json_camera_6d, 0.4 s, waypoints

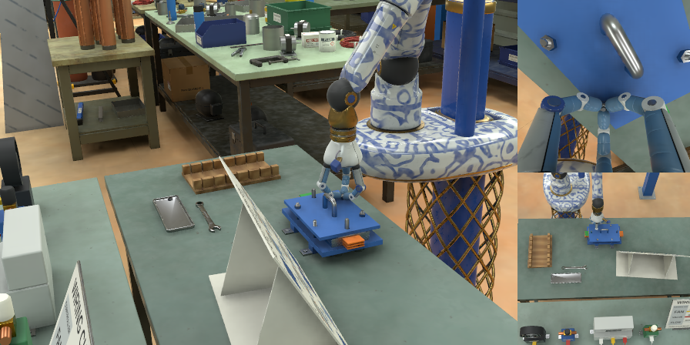R 200 61 1536, 4 93 36, -68 -24 69, 7, tips 0 -12 132, 10 6 132, -10 6 132. Base. Camera 703, -5 -93 -37
{"arm": {"position": [0.200, 0.061, 1.536], "rotation": [-0.730, 0.271, -0.627, -0.682, -0.237, 0.692], "gripper": 0.007, "thumb": [0.000, -0.012, 0.132], "index": [0.010, 0.006, 0.132], "middle": [-0.010, 0.006, 0.132]}, "base": [0.000, 0.000, 0.000]}

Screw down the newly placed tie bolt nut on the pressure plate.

{"arm": {"position": [0.201, 0.062, 1.536], "rotation": [-0.979, -0.039, 0.200, 0.200, -0.356, 0.913], "gripper": 0.000, "thumb": [0.000, 0.002, 0.121], "index": [-0.009, -0.005, 0.115], "middle": [0.009, -0.005, 0.115]}, "base": [0.000, 0.000, 0.000]}
